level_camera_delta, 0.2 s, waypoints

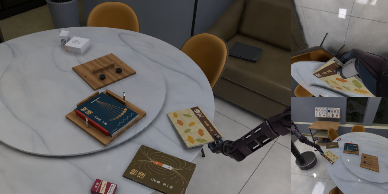R 339 1020 966, -31 0 95, 0 100 0, 3, tips 13 33 104, 18 49 104, 4 49 105, -10 49 102, -23 48 92. Base. Camera 1020, 1 63 77, 100 -2 0

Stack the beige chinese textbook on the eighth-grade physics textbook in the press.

R499420501499500500497t505533479i499483491m500488493r500497499l501496499 B500501500
